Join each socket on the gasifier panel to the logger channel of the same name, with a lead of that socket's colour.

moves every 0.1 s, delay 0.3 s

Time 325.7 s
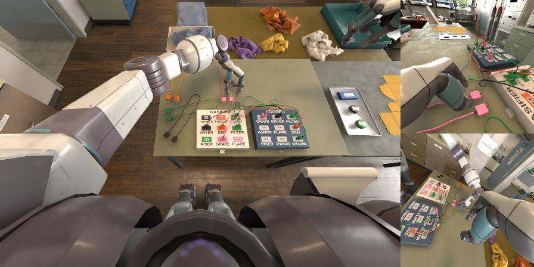C568 R636577370500600501403500525019t521531653i522586655m509555593e672532257 L551664382496581442400499504020t522470653i523414655m509445593e457589338 E500569

hold
hold
hold
hold
hold
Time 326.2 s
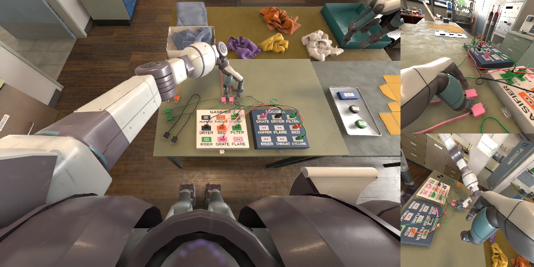C568 R636577370500600501403500525019t521531653i522586655m509555593e672532257 L551669379495577436400499507020t522470653i523414655m509445593e464591336 E500569

hold
L500501500
L500502500
L500503499
L500503499
L500500500
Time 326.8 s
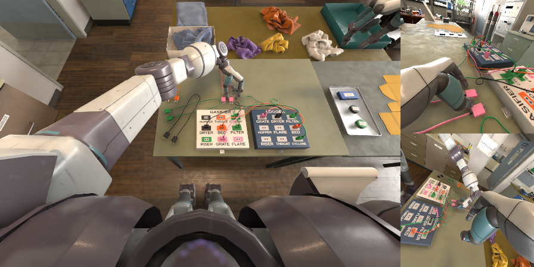C568 R636577370500600501403500525019t521531653i522586655m509555593e672532257 L551669379494577436400498507020t522470653i523414655m509445593e464591336 E500569

Lt499499500
hold
hold
hold
hold
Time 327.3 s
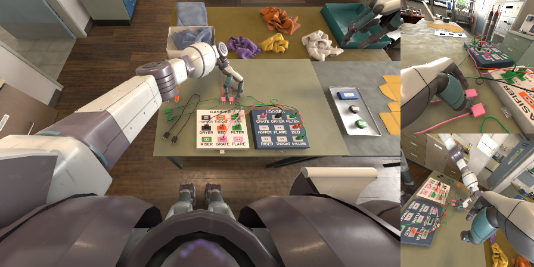C568 R636577370500600501403500525019t521531653i522586655m509555593e672532257 L551669379494577436400498507019t522470653i523414655m509445593e465591336 E500569

Lt499498500i500501500
Lt499495500i500505500
Lt499494500
Lt500494500i501505500
Lt500494500i501505500
Lt500494499i501505500
Lt499497499i500503499
L500502500t500492497i501508497m500500497
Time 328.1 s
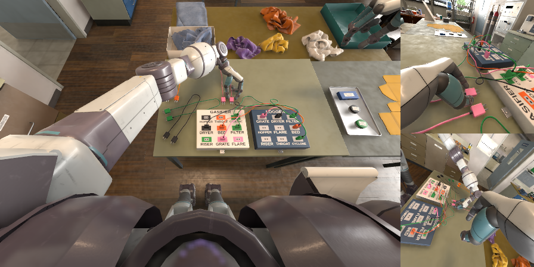C568 R636577370500600501403500525019t521531653i522586655m509555593e672532257 L551669379494577436400498507011t522464654i523419655m509445593e465591336 E500569

Lt500491497m500501496
Lt500492498i501506499m500501496
L500502500t500491498i501507499m500500496
Lt500490497i501509497m500500496
Lt499488497i501511497m500500496
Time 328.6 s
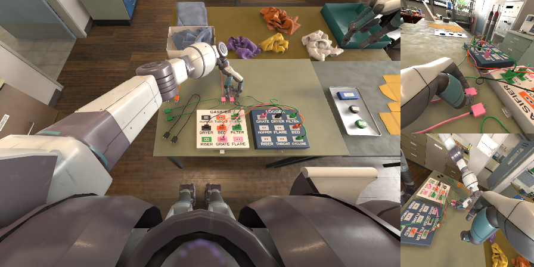C568 R636577370500600501403500525019t521531653i522586655m509555593e672532257 L551669379494577436400498507008t522462653i524422654m509445590e465591336 E500569

L500502499t500486496i502512496m500500496
Lt500485496i502513496m500500496
L500503500m500500496
Lm500500497
Lm500499497
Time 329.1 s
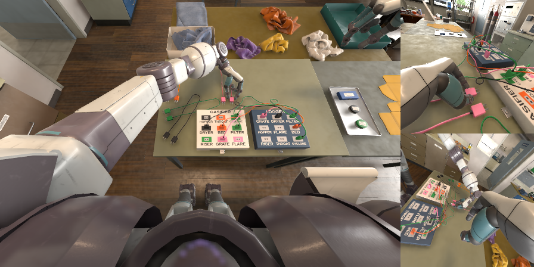C568 R636577370500600501403500525019t521531653i522586655m509555593e672532257 L551669379494577436400498507008t523462653i523422654m509446585e465591336 E500569

hold
L500499501
L500492500505500499500
L499481500510500499500t500487496i502511497
L498465500514499499500t501489497i502509497
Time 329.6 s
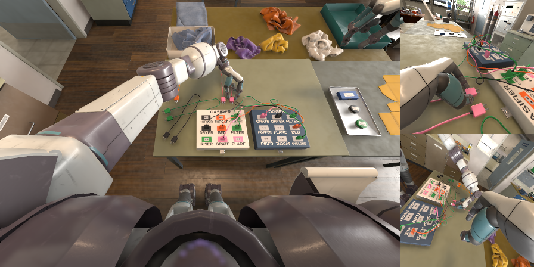C568 R636577370500600501403500525019t521531653i522586655m509555593e672532257 L551669379494577436400498507008t523462653i523422654m509445579e466591336 E500569

L498452500516499498500t501488497i501511497e445478511
L499446499517499498500t502486496i502513496e450471511
L502446497517499498500e458469509
L511451490517499498500e469471508
L520458481517499499500
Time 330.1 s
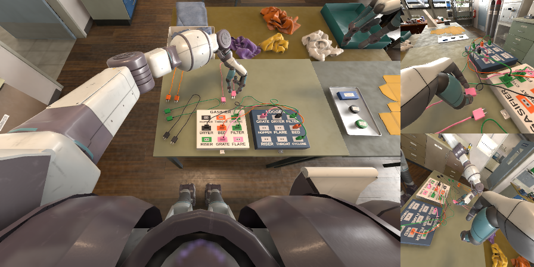C568 R636577370500600501403499525019t521531653i522586655m509555593e673532257 L551653380496589455400498506008t521462653i523422654m509445579e445586339 E500569

L529472471517499499500
L534484466517500499500t502488497i501511497
L537492462517500499500t502487497i501513497
L538494462517499499500t502486496
L537496462517499499500i502514496
